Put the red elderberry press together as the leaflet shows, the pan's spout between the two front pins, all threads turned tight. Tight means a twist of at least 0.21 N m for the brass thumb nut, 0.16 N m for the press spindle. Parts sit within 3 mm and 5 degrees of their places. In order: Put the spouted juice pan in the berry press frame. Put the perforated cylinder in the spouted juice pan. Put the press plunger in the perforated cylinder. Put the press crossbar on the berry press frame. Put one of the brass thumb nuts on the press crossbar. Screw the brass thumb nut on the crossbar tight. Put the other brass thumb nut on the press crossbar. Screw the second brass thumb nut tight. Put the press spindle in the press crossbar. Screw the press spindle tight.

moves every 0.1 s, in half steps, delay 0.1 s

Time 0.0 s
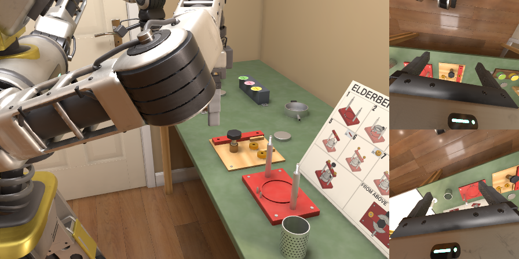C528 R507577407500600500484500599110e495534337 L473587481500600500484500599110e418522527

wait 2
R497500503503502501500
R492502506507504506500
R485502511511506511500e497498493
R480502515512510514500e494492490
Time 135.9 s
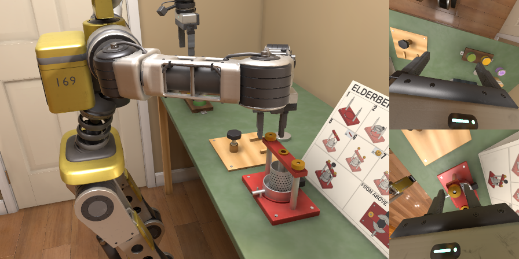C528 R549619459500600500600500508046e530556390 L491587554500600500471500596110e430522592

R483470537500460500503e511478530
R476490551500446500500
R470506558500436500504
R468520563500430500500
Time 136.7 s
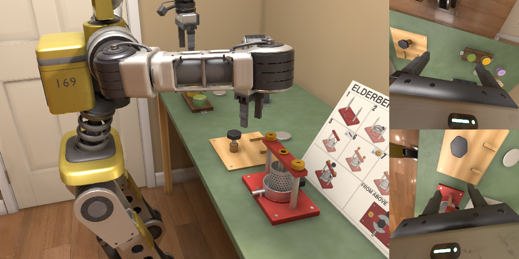C528 R538620481500600500560500580066e536556408 L491587554500600500471500596110e430523591

R471534560500430500503
R472538557502432499500
R475540549502436499500
R481536538500448500500
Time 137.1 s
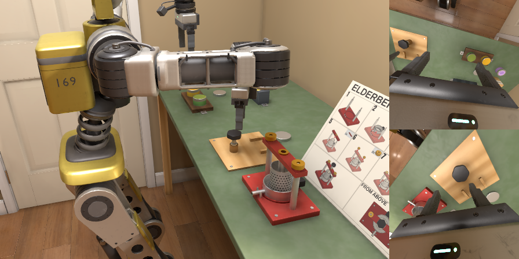C528 R532629495500600500508500600069e537561424 L491587554500600500471500596110e430522592

R487528527500462500500
R493516514500476500500
R497508503500490500503
R500504500
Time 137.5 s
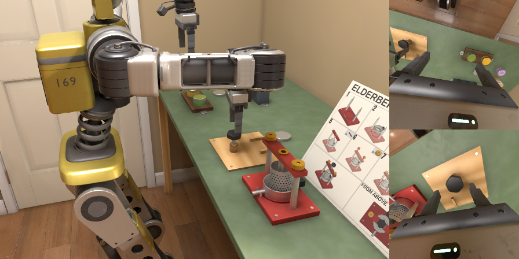C528 R530633498500600500488500599069e537563428 L491587554500600500471500596110e430522592

R500502500500500500500
hold
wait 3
R498508501
R498518501
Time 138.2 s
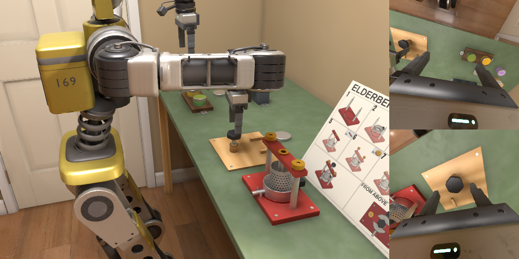C528 R530634498500600500488500599072e537564428 L491587554500600500471500596110e430522592

R497528503
R499530503503500501500e499510503
R498528501
R500522500500500500500
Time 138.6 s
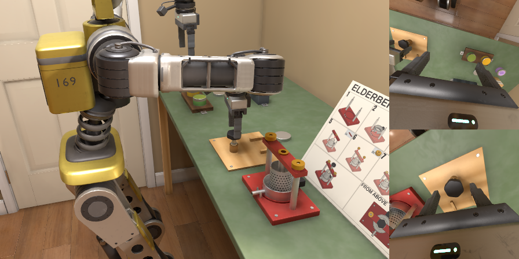C528 R529639499500600500488499599072e537566429 L491587554500600500471500596110e430522592

R500514500
R500506500
hold
hold
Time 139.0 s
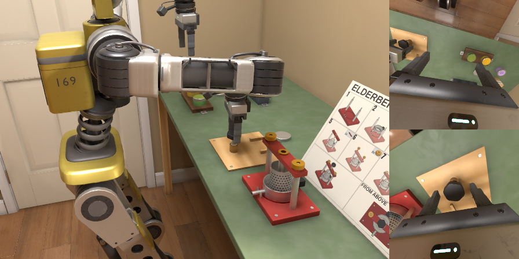C528 R529642499500600500488500599072e537567429 L491587554500600500471500596110e430522592

R500500500500500500460
R500500500500500500460
R500500500500500500460
R500500500500500500460
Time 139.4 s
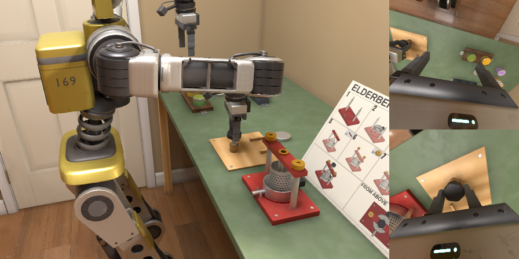C528 R529642499500600500488499599046e537567429 L491587554500600500471500596110e430522592

R500500500500500500490
R500500500500500500490
R500500500500500500490
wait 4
R500474500500498500500
R502446499500494500500
R504422494500482500500
R505414487500470500500
